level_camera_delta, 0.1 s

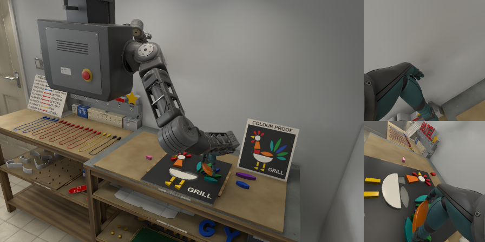R 176 661 1017, 0 100 1, -42 -1 91, 61, tips 15 -5 124, 15 99 125, 6 44 63, -11 43 56. L -186 256 1507, 0 100 0, -41 0 -91, 96, tips 15 12 123, 21 -106 124, 4 -106 125, -13 -107 122. Base. Camera 737, 3 38 92, 100 -7 0

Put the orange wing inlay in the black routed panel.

R450500508499452501485t500523501i500478503m500500500r500500500 L500500500 B500500500
